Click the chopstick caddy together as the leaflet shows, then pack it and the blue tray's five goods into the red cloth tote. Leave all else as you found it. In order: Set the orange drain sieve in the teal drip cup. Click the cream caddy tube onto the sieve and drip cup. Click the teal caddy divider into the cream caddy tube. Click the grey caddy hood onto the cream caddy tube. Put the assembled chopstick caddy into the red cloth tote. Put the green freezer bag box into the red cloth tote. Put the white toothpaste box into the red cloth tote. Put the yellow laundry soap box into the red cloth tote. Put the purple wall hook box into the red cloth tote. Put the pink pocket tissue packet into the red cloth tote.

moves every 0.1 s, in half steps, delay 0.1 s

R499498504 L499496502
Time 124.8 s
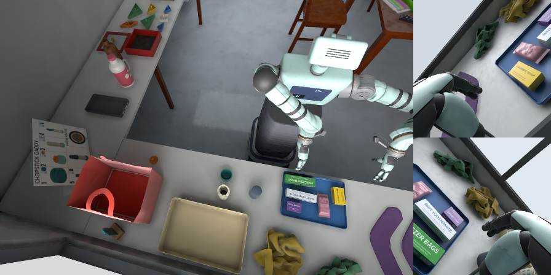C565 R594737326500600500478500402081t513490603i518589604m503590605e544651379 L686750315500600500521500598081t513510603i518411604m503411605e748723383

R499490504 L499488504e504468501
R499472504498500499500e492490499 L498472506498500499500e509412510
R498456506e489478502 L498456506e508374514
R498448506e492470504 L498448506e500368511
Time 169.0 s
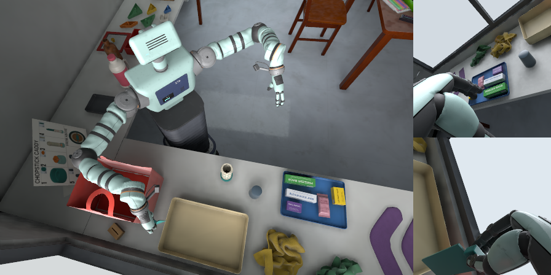C565 R432715257490599496535500406007t513528604i518548605m503548605e363683316 L565697390500600500468500595081t513510603i518411604m503410605e555681481

R590482552500464500500
R587486553501464498500
R586488555501464498500
R586490557500466500500
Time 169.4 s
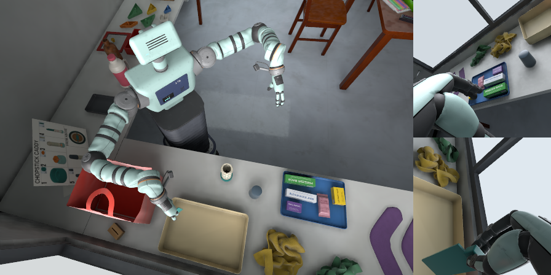C565 R452712268492599494559500420007t513528604i518548605m503548605e373684313 L565697391500600500468500595081t513510603i518411604m503410605e555681481

R585490559500466500500
R584492561501464498500
R583494564501464498500
R580498568501466498500
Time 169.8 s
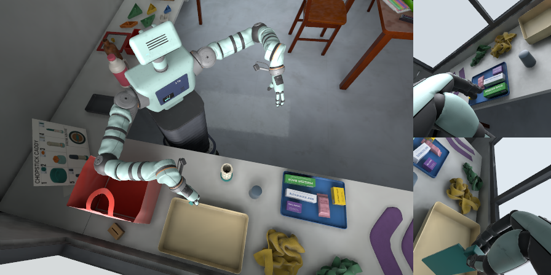C565 R472710281493599492579500439007t513528604i518548605m503548605e386685311 L565697391500600500468500595081t513510603i518411604m503411605e555681481

R575502568501468498500
R572506571500468500500t503517494
R571508575500466500500
R567512578501468498500
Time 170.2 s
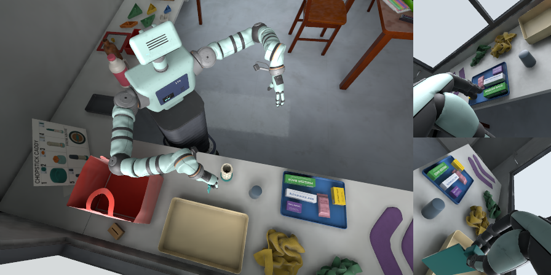C565 R490711296495599491592501461007t513528604i518548605m504548605e399687311 L565697391500600500468500595081t513510603i518411604m503411605e555681481

R558520581501470498500
R550526584501472498500
R536526577501476498500
R520524561501482498500
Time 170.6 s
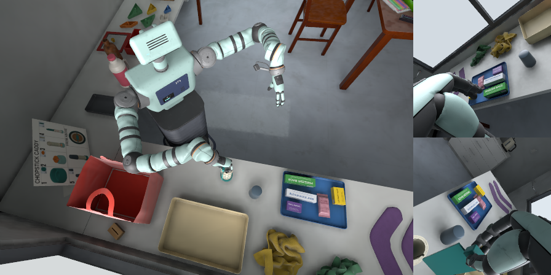C565 R505716314498599490599500484007t514528604i518548605m504548605e412691314 L565697391500600500468500595081t513510603i518411604m503410605e555681481

R509516539501490498500
hold
R497498503
hold
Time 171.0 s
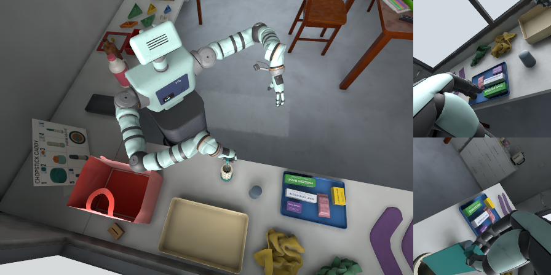C565 R508720323500599490600500492007t514528604i518548605m504548605e415694315 L565697391500600500468500595081t513510603i518411604m503410605e555681481

hold
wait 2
R494496498
hold
R494498500t501517494
